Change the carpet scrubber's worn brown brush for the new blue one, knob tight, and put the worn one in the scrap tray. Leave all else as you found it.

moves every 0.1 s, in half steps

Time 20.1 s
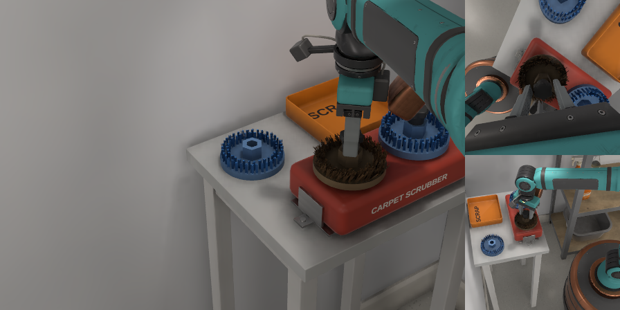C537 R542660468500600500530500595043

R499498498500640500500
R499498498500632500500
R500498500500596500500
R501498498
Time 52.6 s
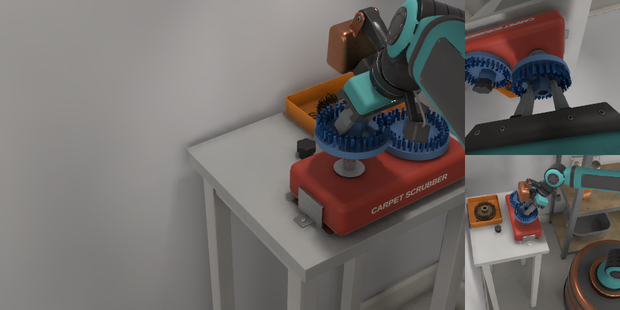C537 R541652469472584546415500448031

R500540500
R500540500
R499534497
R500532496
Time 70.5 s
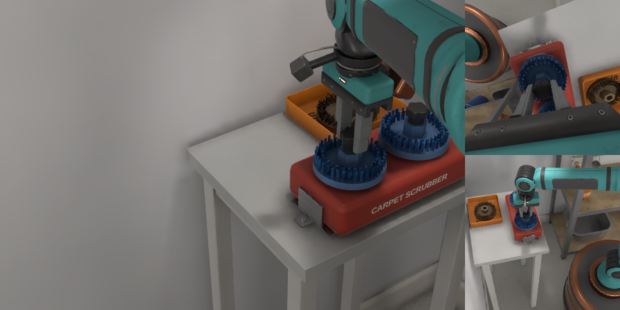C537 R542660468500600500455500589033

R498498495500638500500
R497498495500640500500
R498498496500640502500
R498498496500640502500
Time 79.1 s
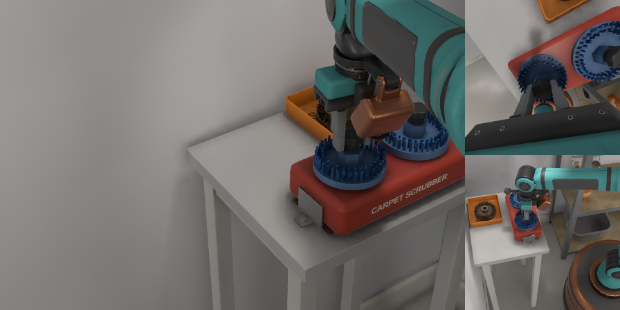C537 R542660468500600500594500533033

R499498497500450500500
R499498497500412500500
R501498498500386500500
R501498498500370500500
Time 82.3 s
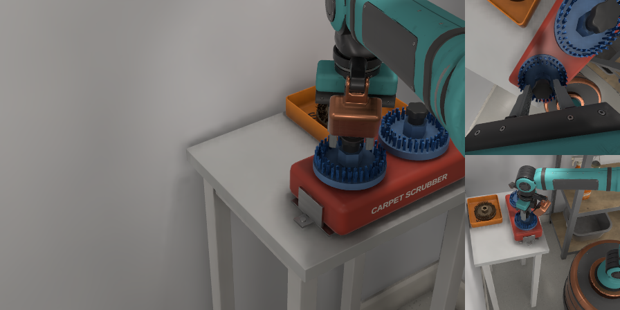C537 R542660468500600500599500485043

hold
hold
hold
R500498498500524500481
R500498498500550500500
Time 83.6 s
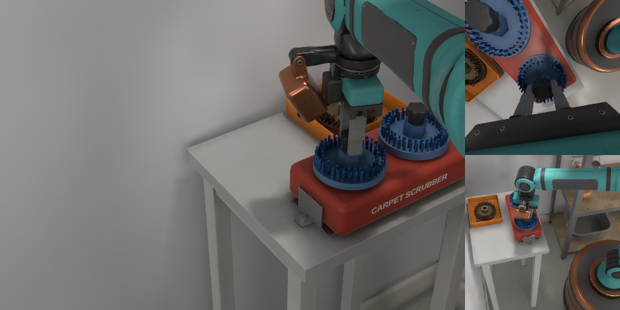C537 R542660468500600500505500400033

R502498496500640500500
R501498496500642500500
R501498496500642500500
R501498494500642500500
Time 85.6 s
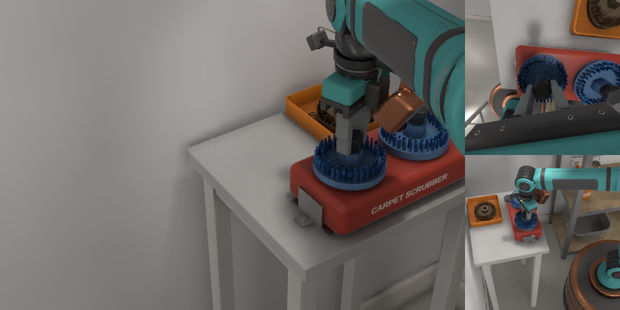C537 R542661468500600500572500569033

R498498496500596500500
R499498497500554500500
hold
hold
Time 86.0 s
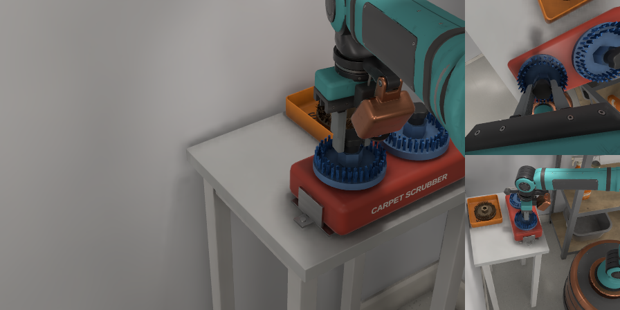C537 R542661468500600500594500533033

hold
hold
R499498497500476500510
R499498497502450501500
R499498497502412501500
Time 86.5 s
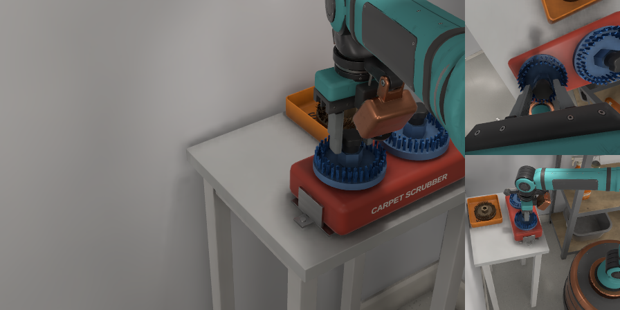C537 R542661468500600500591500542043

R501498498500384500500
R501498498500366500500
R500498497500358500500
R500496497502356499500
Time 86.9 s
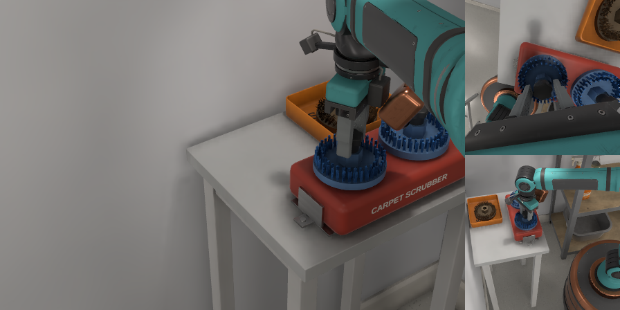C537 R542661468500600500542501591043

R501496497502356499500
R500498498502356500500
R500498498500356500500
R498498498500356500500
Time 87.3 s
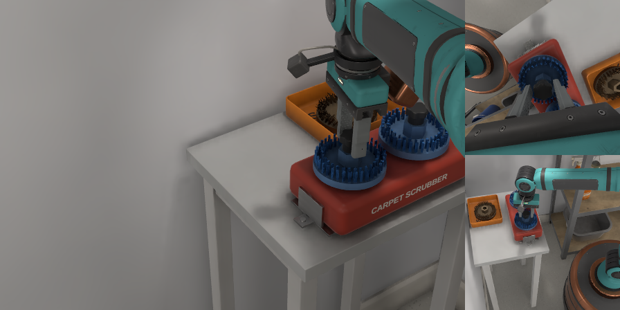C537 R542661468500600500463500593043

R501498498502356501500
R499498497502356501500
R500498497501362501500
R501498497502400499500
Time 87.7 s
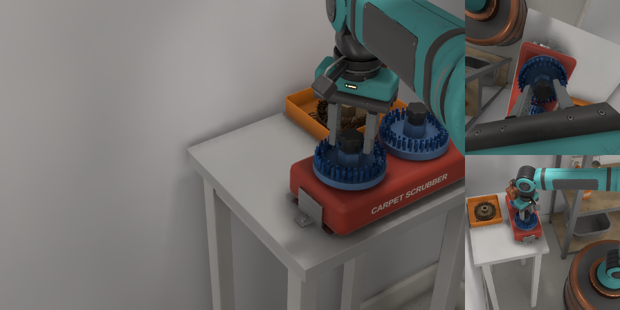C537 R542661468500600500407500537043

hold
hold
R500496498500496500500
hold
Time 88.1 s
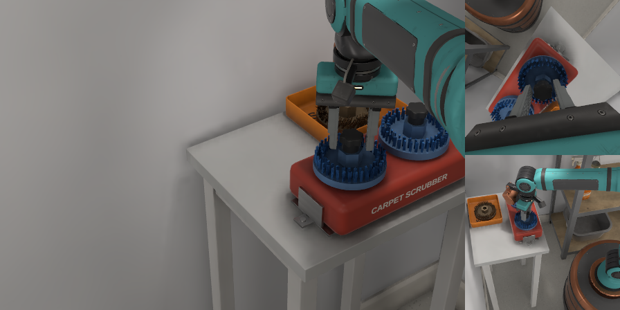C537 R542661468500600500401500513043

hold
R500498498500500500475
hold
hold
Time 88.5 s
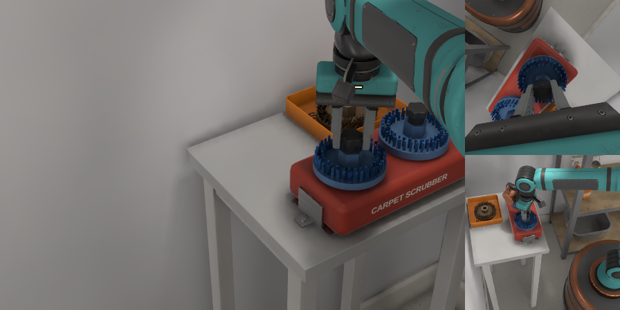C537 R542661468500600500401500513032

hold
R500498498500522500500
R500498498500560500500
R500498498500596500500
R500498498500616500500
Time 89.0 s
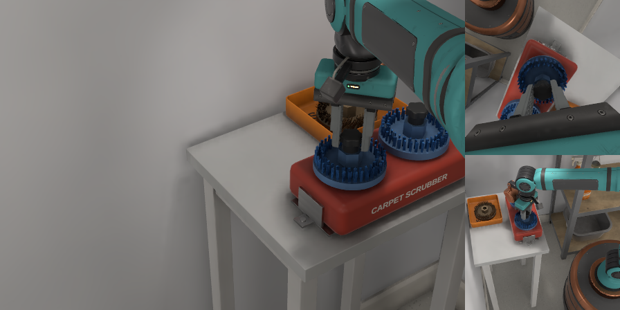C537 R542661468500600500408500538032

R501498497500624500500
R501498497500626500500
R500498497500628500500
R502498497500626500500
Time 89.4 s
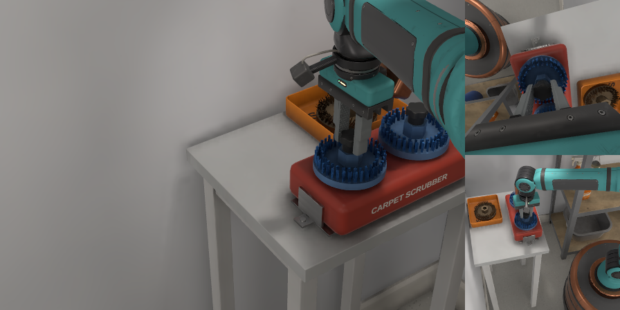C537 R542661468500600500455500589032

R502498496500626500500
R501498496500626500500
R502498496500616502500
R502498496500598502500
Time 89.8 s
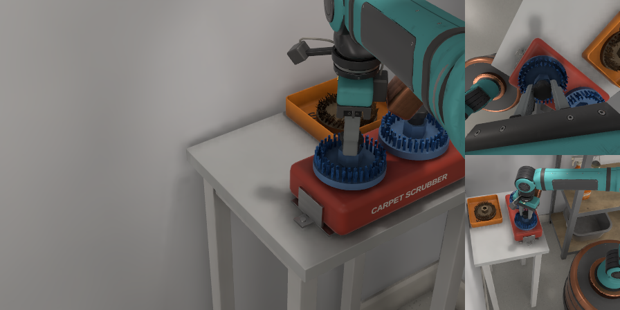C537 R542661468500600500523500597032

R501498496500580500500
R502498495500570500500
R502498495500566500500
R501498494500566500500
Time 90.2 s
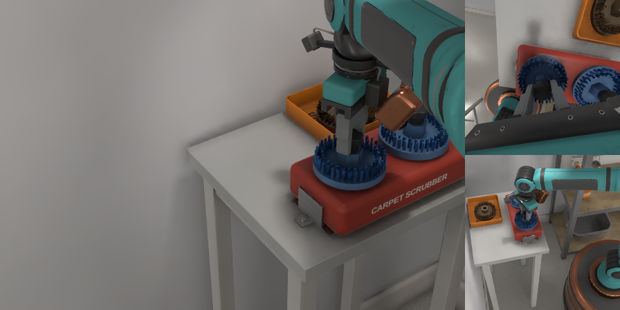C537 R542661468500600500562500579032

R501498494500556500500
R500498494500538500500
hold
hold
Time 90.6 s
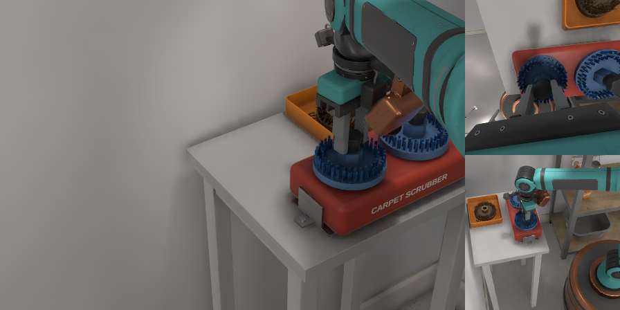C537 R542661468500600500578500563033

hold
hold
R500498497500500500500
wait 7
R500498497500500500540
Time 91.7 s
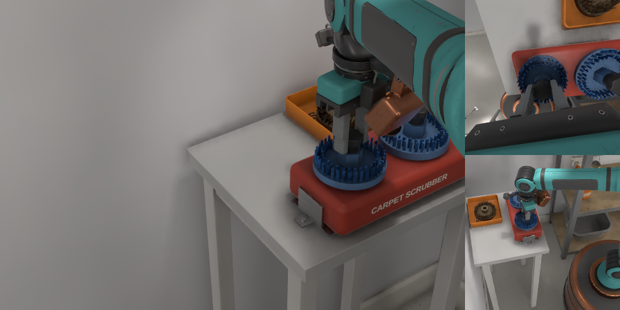C537 R542661468500600500578500562033

R500498497500500500540
R500498497500500500530
hold
R501490498500502500500
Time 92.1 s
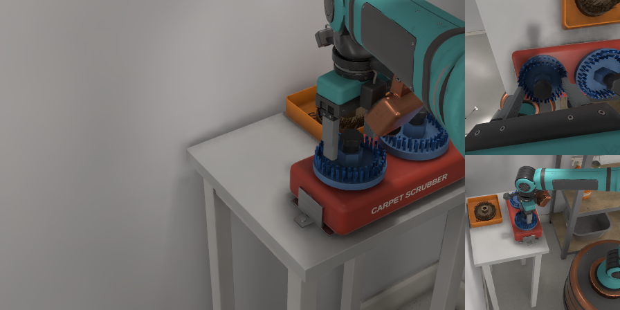C537 R542661468500600500578500562075

R500464497
R502432494498492499500
R503406492492468494500
R506398489487442487500
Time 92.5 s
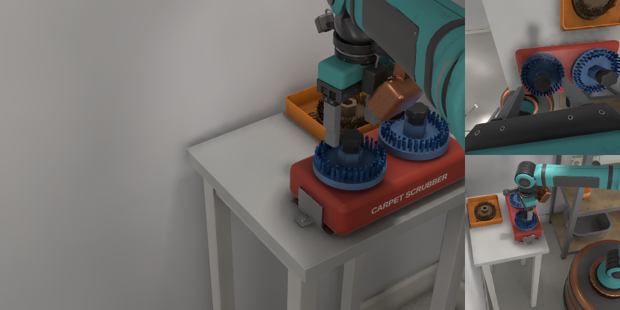C537 R542652468501600499575500566075

R506414484485422481500
R509436478486412477500
R510458470488408474500
R513470467491408473500
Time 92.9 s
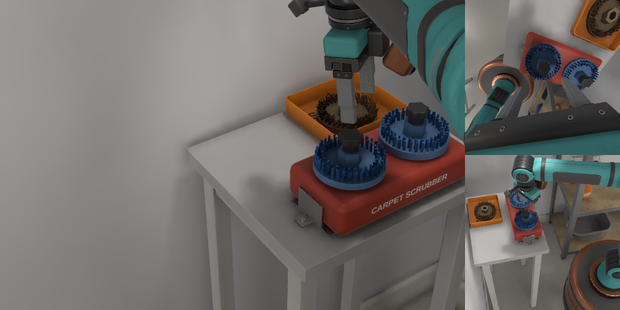C537 R543641465515599495538499593075

R512480467495408472500
R512484468499408471500
R510490468502408471500
R510492470506408472500
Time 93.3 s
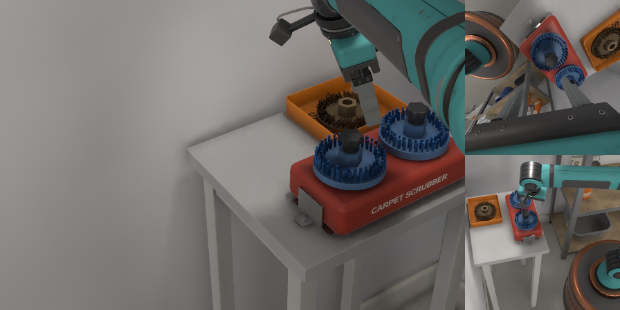C537 R545638460531595505486500599075

R510494471510410473500
R508494471513410475500
R505494474517410477500
R503494476518416481500
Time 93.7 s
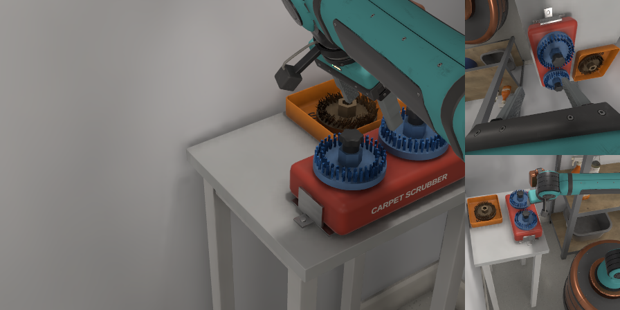C537 R546637456536590525444500583075

R501496483514442485500
hold
R500498497503490497500
hold
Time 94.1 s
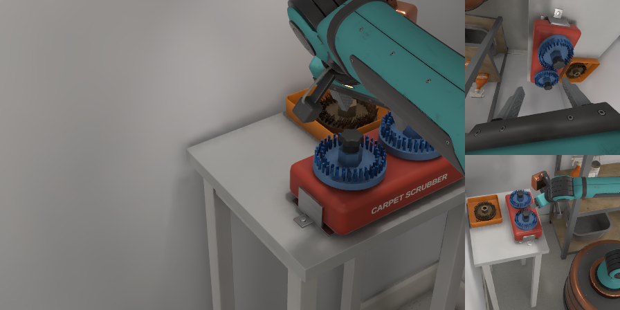C537 R546637454533585542421500561075

hold
hold
R500498497
hold
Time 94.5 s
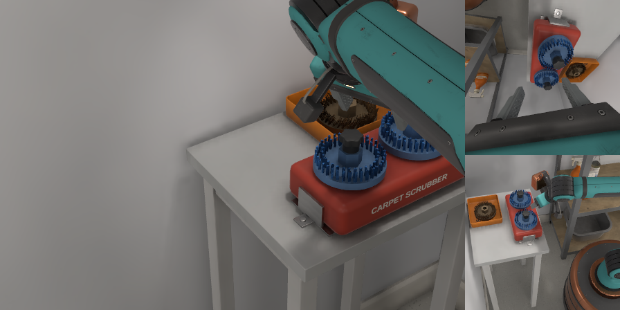C537 R547637454532585542420500561075

hold
hold
hold
hold
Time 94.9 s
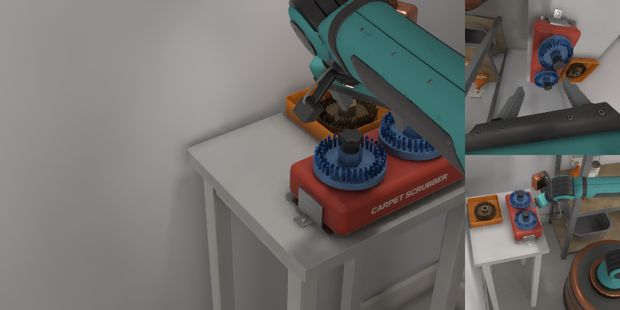C537 R546637454532585542420500561075

hold
hold
hold
hold
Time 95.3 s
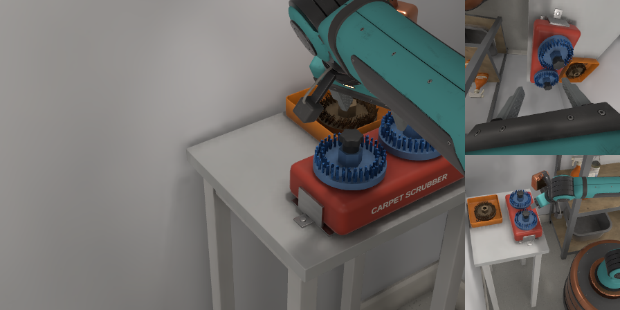C537 R546637454532585542420500561075

done
